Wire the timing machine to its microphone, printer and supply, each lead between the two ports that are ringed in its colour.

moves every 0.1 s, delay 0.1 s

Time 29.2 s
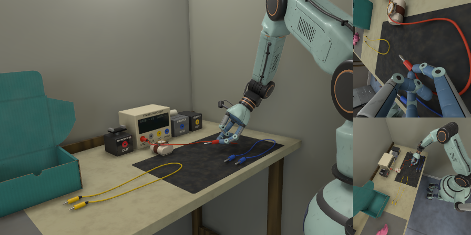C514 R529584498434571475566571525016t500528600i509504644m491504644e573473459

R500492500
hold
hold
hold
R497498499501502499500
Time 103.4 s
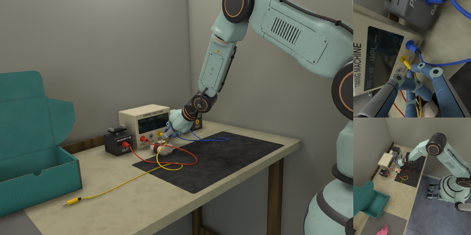C514 R480586523443564551536576446013t500527599i508501644m491501645e542474447

hold
R498499502
R497499503
hold
hold
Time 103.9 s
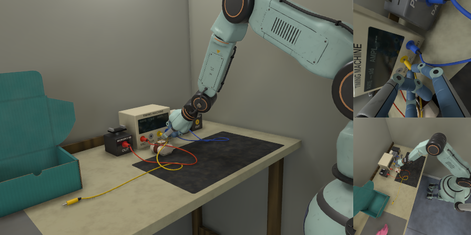C514 R479586523443564551536576446013t500527599i508502644m491501645e542475447

hold
R497500503t500501503
R496499505
R494499506
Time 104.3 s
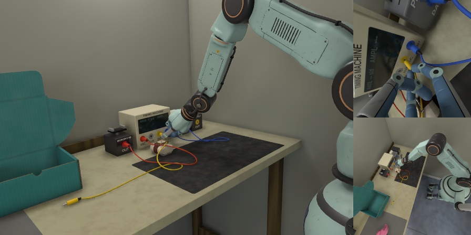C514 R479586523443564551536576446014t500528601i508502645m491501645e542475447

R493498507t500500499
R491497509i490495494
R490497511m511493494
R489497512
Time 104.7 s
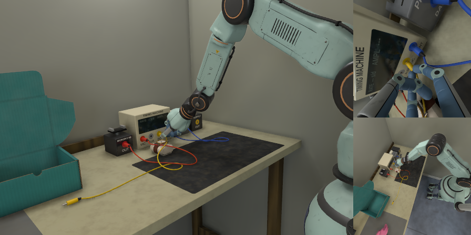C514 R478585525443565551536575445016t500528601i508506645m491506645e541475448

R489498513
R489498513t500500501
R488499513
hold
